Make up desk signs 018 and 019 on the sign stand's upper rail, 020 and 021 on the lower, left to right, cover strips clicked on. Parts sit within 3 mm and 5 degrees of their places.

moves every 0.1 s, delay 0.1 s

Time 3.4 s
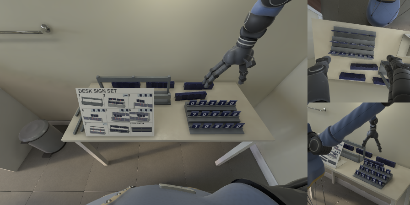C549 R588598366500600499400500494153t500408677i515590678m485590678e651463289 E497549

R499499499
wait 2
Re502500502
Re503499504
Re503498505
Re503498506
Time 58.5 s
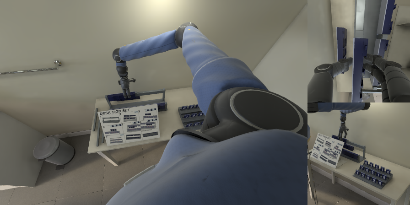C552 R444699424499600498517498401028t500474676i515525678m485525678e543570408 E459552

Rt500497500i500503500m500503500
Rt500497500i500504500m500504500
Rt500494500i500507500m500506500
Rt500494500i500505500
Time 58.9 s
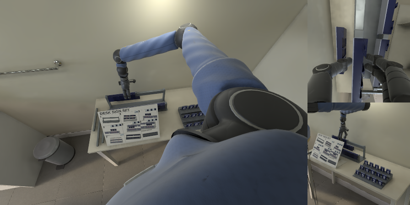C552 R444700424498600498517499401036t500470676i515529678m485528678e543571408 E459552

Rt500496500
Re497498500
R500491499
R500483499t500503500i500496500m500496500
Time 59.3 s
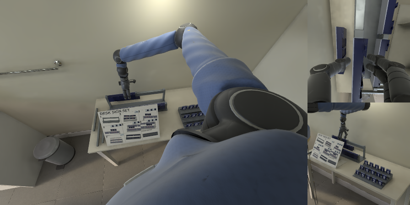C552 R444700424498600498517499401045t500466676i515533678m485533678e543571408 E459552

R501477499500501500500t500504500i500495500m500495500
R501474500500504500500
R502476503500508499500t500504500i500495500m500495500
R503481505500512499500t500504500i500495500m500495500
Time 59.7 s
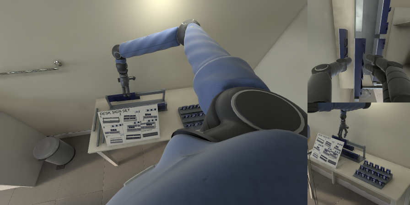C552 R444691424498600499513499401037t500469676i515528678m485528678e545567409 E459552

R504486507500517500500i500495500
R504490508501521500500t500504501i500495500m500495500
R504493509501524500500t500503501i500495500m500496500
R504495509500526499500t500504500i500495500m500496500e499502500
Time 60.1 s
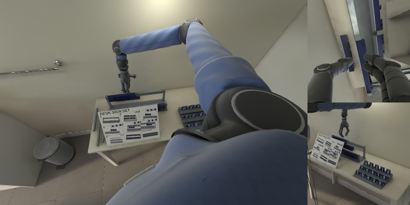C552 R445686428498600500486500401027t500474676i515523678m485523678e547565409 E459552

R505497509500526499500t500505500i500495500m500495500e499501500
R504498510501526500500t500505500i500495500
R504500509501527500500t500505500i500495500m500495500
R504502509501527500500t500505500i500495500m500495500
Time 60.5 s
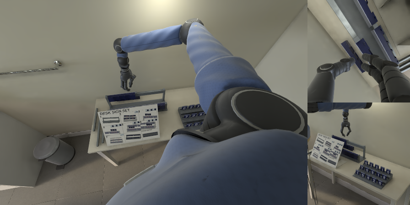C552 R448686433499600501449500414016t500479677i515517678m485518678e548566409 E459552

R505504509501526501500t500505500i500495500m500495500
R505505509501526501500t500505500i500495500m500495500
R505506509501526501500t500505500i500495500m500495500
R505508508501526501500t500505500i500495500m500495500
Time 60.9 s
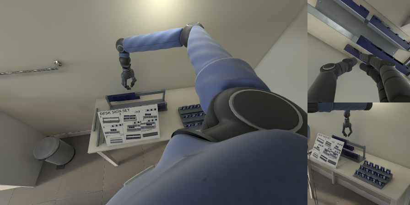C552 R449688437499600503419500441005t500485677i515512678m485512678e550569408 E459552

R506510508501524501500t500505500i500496500m500495500e500508499
R506511507501521501500t500505500
R505512506501517501500t500508496i500493497m500494497
R506512505501513500500t500519490i500484493m500485493
